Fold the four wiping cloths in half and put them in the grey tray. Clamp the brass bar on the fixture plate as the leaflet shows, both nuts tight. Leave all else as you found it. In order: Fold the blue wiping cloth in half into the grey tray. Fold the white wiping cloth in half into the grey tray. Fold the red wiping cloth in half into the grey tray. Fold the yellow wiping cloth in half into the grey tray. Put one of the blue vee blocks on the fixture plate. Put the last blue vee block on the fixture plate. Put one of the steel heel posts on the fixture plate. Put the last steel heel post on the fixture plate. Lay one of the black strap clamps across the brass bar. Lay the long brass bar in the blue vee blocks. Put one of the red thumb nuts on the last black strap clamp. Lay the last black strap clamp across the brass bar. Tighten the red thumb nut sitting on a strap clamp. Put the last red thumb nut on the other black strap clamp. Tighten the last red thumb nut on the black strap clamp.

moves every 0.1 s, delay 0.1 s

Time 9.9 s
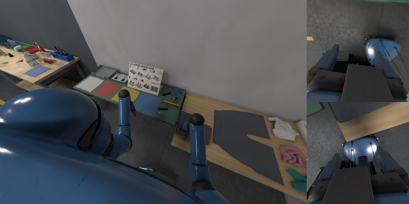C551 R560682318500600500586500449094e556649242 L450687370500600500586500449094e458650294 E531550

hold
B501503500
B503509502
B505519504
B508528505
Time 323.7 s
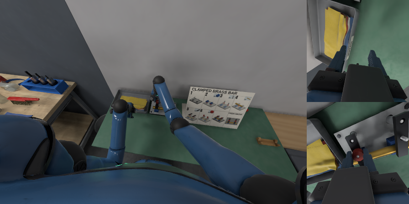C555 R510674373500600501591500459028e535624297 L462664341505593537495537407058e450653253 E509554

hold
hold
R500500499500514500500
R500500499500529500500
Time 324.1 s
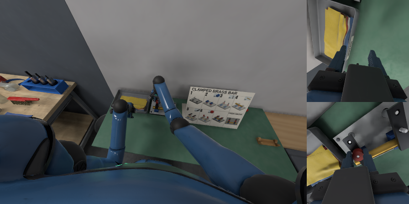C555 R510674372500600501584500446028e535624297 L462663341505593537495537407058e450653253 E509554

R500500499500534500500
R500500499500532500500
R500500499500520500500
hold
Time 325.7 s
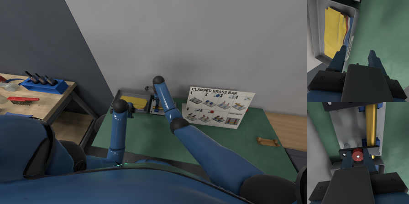C555 R510674372500600500484500401028e535624297 L462664341505593537495537407058e450653253 E509554

R500499499500532500500
R500499499500521500500
hold
hold
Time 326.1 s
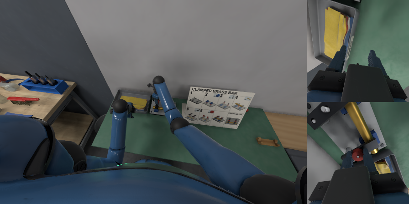C555 R510674372500600500450500413028e535624297 L462663341505593537495537407058e450653253 E509554

hold
R500499499500511500500
R500499499500519500500
R500499499500515500500
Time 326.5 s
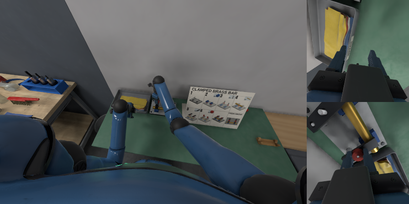C555 R510674372500600500442500418028e535624297 L462664341505593537495537407058e450653253 E509554

hold
hold
R500499499500511500500
R500499499500519500500
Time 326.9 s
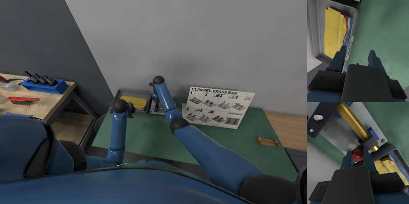C555 R510674372500600500435500424028e535624297 L462664341505593537495537407058e450653253 E509554

R500499500500515500500
hold
hold
hold
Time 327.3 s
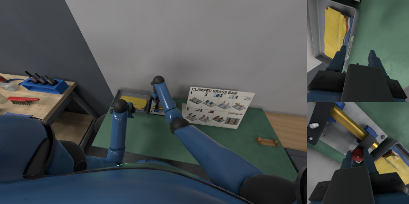C555 R510674372501600500424500435029e535623297 L462663341505593537495537407058e450653253 E509554

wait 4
R500498500500512500500
R500498500500520500500
R500499500500515500500
hold
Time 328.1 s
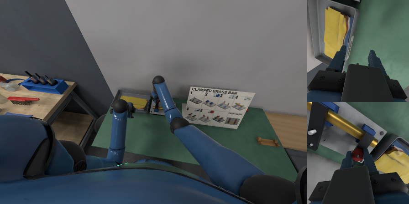C555 R510674372501600500414500449029e535623297 L462663341505593537495537407058e450653253 E509554

hold
R500499500500501500517
hold
hold
hold
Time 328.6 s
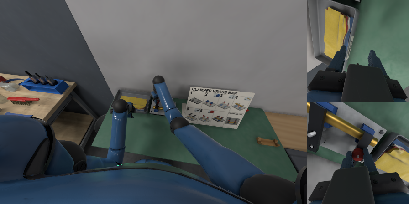C555 R510674373500600500413500450029e535623297 L462663341505593537495537407058e450653253 E509554

hold
hold
R500499499
R500498499500499500500
R500495500501497500500
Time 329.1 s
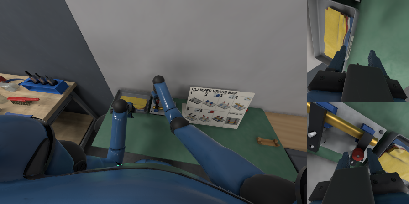C555 R510674373500600500413500451046e535623297 L462663341505593537495537407058e450653253 E509554

R500491500502495500500
R500488500502493500500
R501486500502490499500
R501484499502489499507
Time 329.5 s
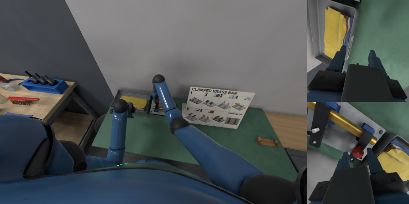C555 R510671373500600502417501445046e535624297 L462663341505593537495537407058e450653253 E509554

R502486497502488498500
R504490496503486498510
R506493493503484498500
R508496490502484497500
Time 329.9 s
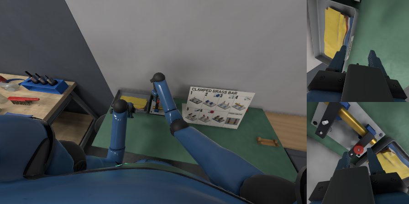C555 R511665372502600506429506430050e535626295 L462664341505593537495537407058e450653253 E509554

R509498490502483496500
R508499489503483496500
R508499489503483496500
R508499489503483496500
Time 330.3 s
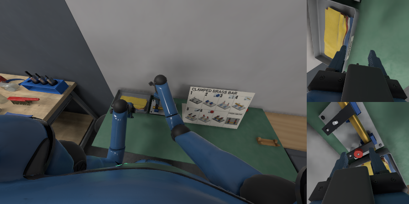C555 R514664367505599511449512415056e537631289 L462663341505593537495537407058e450653253 E509554

R508498489503482496500
R509499489503482496500
R508499489502483497500
R508499489502483497500
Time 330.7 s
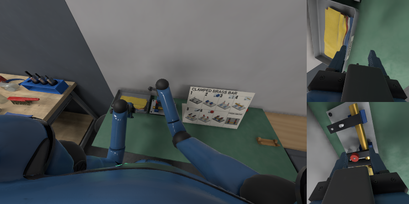C555 R518663363507598518475519405056e539636283 L462663341505593537495537407058e450653253 E509554

R508499489503483496500
R508499489503483496500
R508498490503483496500
R509498490502483496500
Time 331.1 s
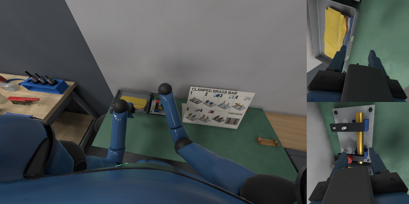C555 R521663358506597524502523403056e541641276 L462663341505593537495537407058e450653253 E509554

R510499489502482496500
R511500488502482496500
R513500488501483495500
R515500488500483494500
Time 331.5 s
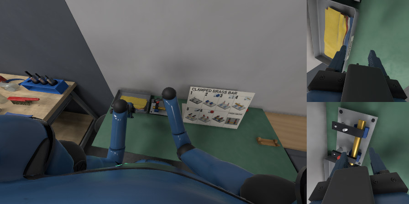C555 R526662353505596529529526408056e545645270 L462663341505593537495537407058e450653253 E509554

R517501488500483494500
R518501488500484494500
R518501488500484494500
R519501488500483494500
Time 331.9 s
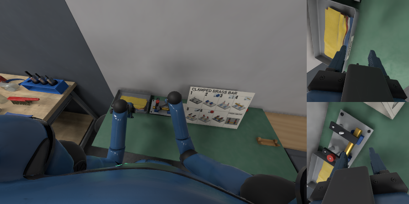C555 R533662348506595531554523419056e548647264 L462663341505593537495537407058e450653253 E509554

R518501488500483494500
R518502488499483494500
R518501488499483494500
R518501488500483494500
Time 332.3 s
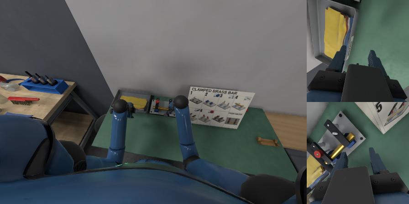C555 R541663343506595532575517436056e551650257 L462663341505593537495537407058e450653253 E509554

R518501488500483494500
R518501488500483494500
R518501488500483494500
R518501488500483493500
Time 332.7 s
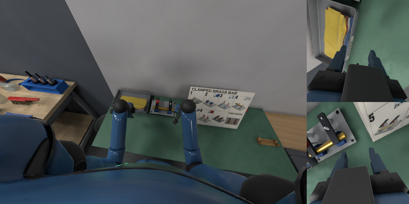C555 R549663337506594533590509458056e554651251 L462663341505593537495537407058e450653253 E509554

R518501488500483493500
R518501488500484494500
R516501490500486495500
R513501491500488495500
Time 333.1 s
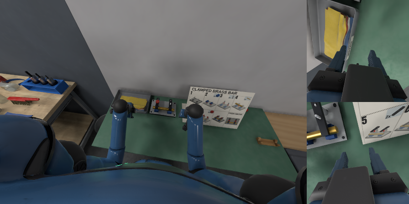C555 R557664332506593535598501483056e556652244 L462663341505593537495537407058e450653253 E509554

R509501493500491496500
R506500496500494498500
hold
R501500500
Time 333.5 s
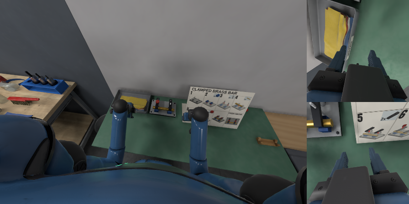C555 R561664329505593536600495497056e556653241 L462663341505593537495537407058e450653253 E509554

hold
hold
hold
B500497500
B500491500
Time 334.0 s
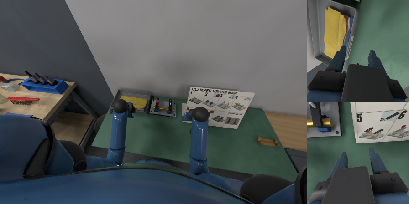C555 R562664329505593536600495498056e557653241 L462663341505593537495537407058e450653253 E509554

B500484500
B501478500
B501472500
B500467500
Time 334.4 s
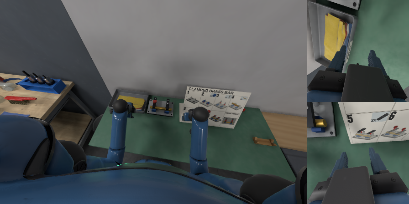C555 R562664329506593536600495497056e556653241 L463664341506593537495537407058e449653253 E509554

B500462500
B501457501
B501453501
B501449500
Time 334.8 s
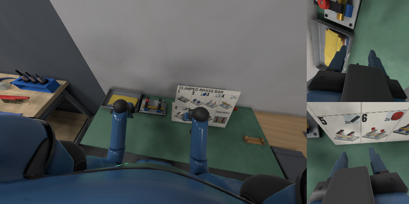C555 R562664329506593536600495498056e555653241 L463664341505593537495537407058e448653253 E509554

B501445500
B501442501
B501440501
B501438500
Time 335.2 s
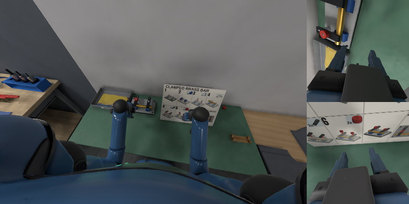C555 R562664329505593536600495497056e553653241 L462663341505593537495537407058e447653253 E509554

B501438500
B501437500
B501437501
B501439501
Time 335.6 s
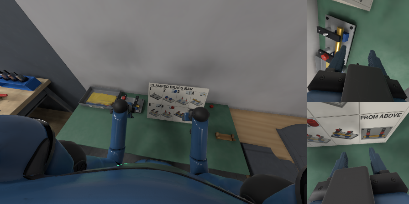C555 R562664329505593536600495498056e553653241 L462663341505593537495537407058e447653253 E509554

B501441500
B501442500
B501445501
B501449501
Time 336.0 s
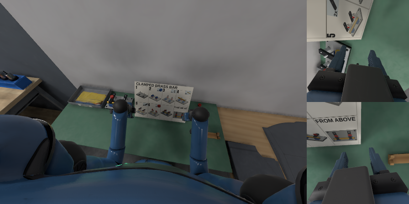C555 R562664329505593536600495498056e553653241 L462663341505593537495537407058e447653253 E509554

B501453500
B501457500
B501461500
B500467500
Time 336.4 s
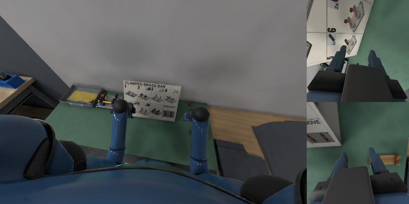C555 R561664329505593536600495498056e554653241 L462663341505593537495537407058e448653253 E509554

B500473500
B500479500
B501485500
B500491500
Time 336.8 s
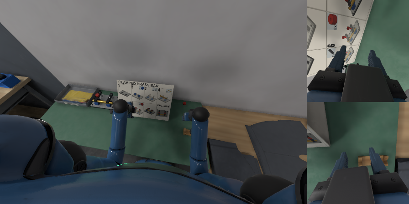C554 R561664329505593536600495498056e555653241 L462663341505593537495537407058e449653253 E509554

hold
hold
R500500504
R502502511499500500500
